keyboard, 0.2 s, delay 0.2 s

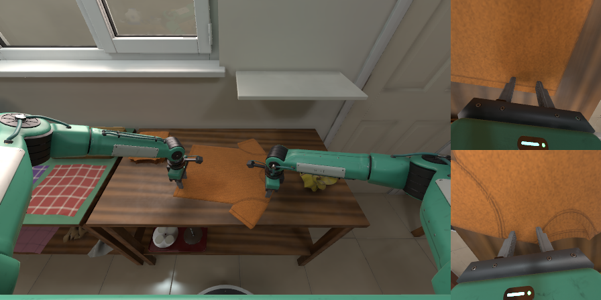R 185 668 419, 0 100 1, 13 -1 99, 44. L -194 668 463, 0 100 0, -13 0 -99, 44. Base. Head 0 45. Camera 682, 0 71 71, 100 0 0

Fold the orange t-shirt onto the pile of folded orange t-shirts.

R> x5 L> w1 x5
